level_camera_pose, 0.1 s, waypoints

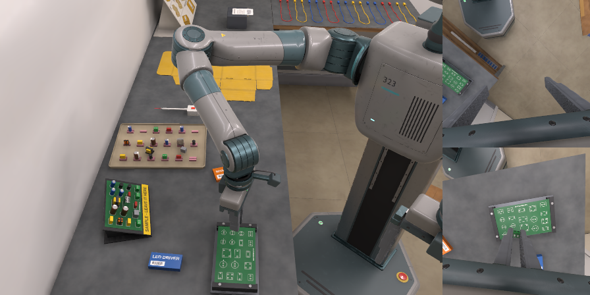R 45 854 619, 0 100 1, -36 1 -93, 15. L 349 630 337, 0 100 0, 73 0 -69, 128. Base. Camera 992, 0 68 73, 100 -1 0
R511713405500600501464501407015 L587658334500600500573500431128 B500500500

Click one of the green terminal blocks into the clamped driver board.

R519714386500600500486500401000 L587657334500600500573500431128 B501501500
